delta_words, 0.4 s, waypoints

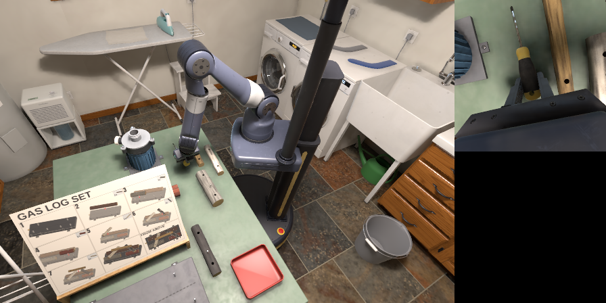R -166 908 766, -18 93 31, 86 0 50, 31. Base. Camera 1724, 3 74 68, 100 -5 0

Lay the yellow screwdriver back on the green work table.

R right 3 down 19 near 3 tipnear 2 tipright 1 open 21
